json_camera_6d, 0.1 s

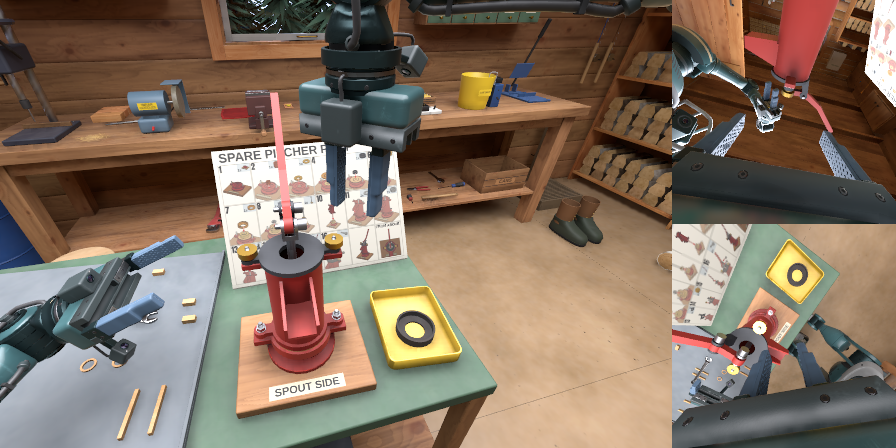R 23 -29 352, 0 82 57, 86 29 -42, 36. L -231 62 409, 90 -44 -8, -19 -56 81, 104. Base. Head -11 34. Camera 508, 0 -82 -57
{"right": {"position": [0.023, -0.029, 0.352], "rotation": [0.510, -0.489, 0.707, 0.860, 0.286, -0.423], "gripper": 0.036}, "left": {"position": [-0.231, 0.062, 0.409], "rotation": [0.398, 0.707, 0.584, -0.194, -0.557, 0.807], "gripper": 0.104}, "base": [0.000, 0.000, 0.000], "head": [-0.199, 0.602]}

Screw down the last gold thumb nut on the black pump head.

{"right": {"position": [0.047, -0.014, 0.315], "rotation": [0.511, -0.487, 0.708, 0.859, 0.283, -0.426], "gripper": 0.036}, "left": {"position": [-0.231, 0.062, 0.409], "rotation": [0.398, 0.707, 0.584, -0.194, -0.557, 0.807], "gripper": 0.104}, "base": [0.000, 0.000, 0.000], "head": [-0.198, 0.601]}
